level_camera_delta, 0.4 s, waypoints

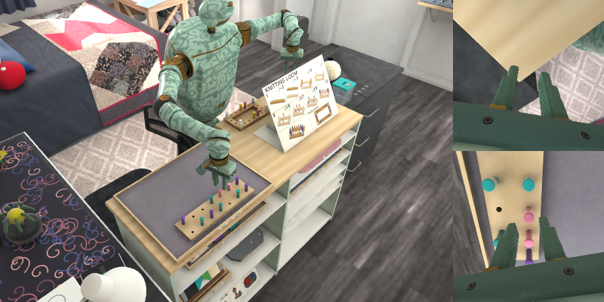R -39 964 884, 0 100 0, -84 0 55, 29. L 319 949 1680, 0 100 1, -99 0 16, 28. Base. Camera 1050, -1 67 74, 100 2 0

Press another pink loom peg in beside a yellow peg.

R500518498500500500500 L500500500
